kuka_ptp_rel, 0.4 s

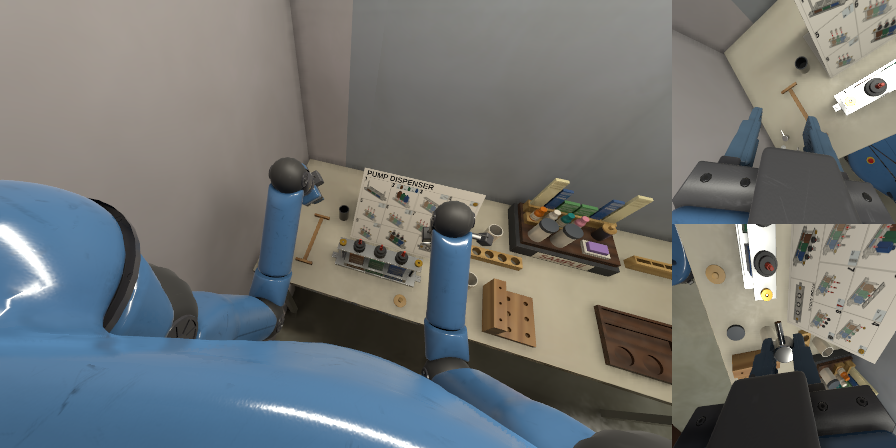R joints -16 9 119 -13 -113 -92, 498 -144 1110, 30 -13 -95, 94 21 27, 23. L joints 2 8 128 0 -103 -49, 533 229 1163, 54 1 -84, -61 -68 -40, 51. Torso joints 842. Base. Head 18 58. Camera 95 21 1753, 50 16 -85, 31 -95 0

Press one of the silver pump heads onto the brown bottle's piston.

R: PTP_REL {A1 -8.98, A2 6.82, A3 -14.26, A4 4.73, A5 0.24, A6 -23.27}
R: GRIP(14.1)
L: PTP_REL {A1 10.86, A2 0.77, A3 4.15, A4 7.39, A5 3.95, A6 28.00}
